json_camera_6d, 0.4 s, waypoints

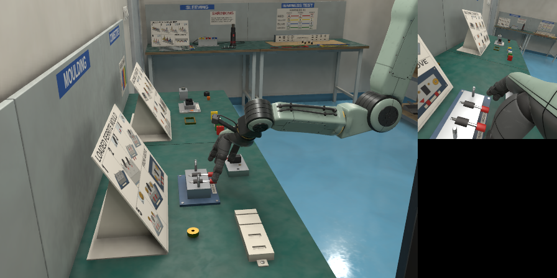R 19 85 1216, -40 86 32, 0 -35 94, 115, tips 19 -13 147, 31 125 149, 8 125 150, -13 49 80. Base. Camera 597, -1 -94 -35
{"arm": {"position": [0.019, 0.085, 1.216], "rotation": [-0.917, -0.373, -0.143, -0.004, -0.350, 0.937], "gripper": 0.115, "thumb": [0.019, -0.013, 0.147], "index": [0.031, 0.125, 0.149], "middle": [0.008, 0.125, 0.150], "ring": [-0.013, 0.049, 0.080]}, "base": [0.000, 0.000, 0.000]}

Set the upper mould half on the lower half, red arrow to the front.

{"arm": {"position": [0.021, 0.063, 1.214], "rotation": [-0.920, -0.366, -0.142, -0.003, -0.354, 0.935], "gripper": 0.093, "thumb": [0.019, 0.004, 0.149], "index": [0.031, 0.114, 0.150], "middle": [0.008, 0.114, 0.150], "ring": [-0.013, 0.049, 0.080]}, "base": [0.000, 0.000, 0.000]}
